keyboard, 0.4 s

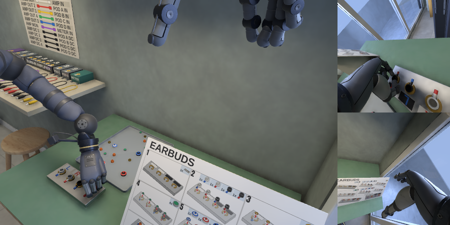R 47 36 235, 0 100 0, 93 0 37, 96, tips 15 -12 123, 21 106 124, 4 106 125, -13 107 122, -28 104 102. L -226 597 501, 0 100 0, -36 0 93, 5, tips 18 -32 106, 18 -60 108, 6 -44 68, -10 -41 61, -21 -40 55. Base. Camera 618, 3 49 87, 100 -6 0

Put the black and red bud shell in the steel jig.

L> z6 thumb 0 6 1 index 0 -7 1
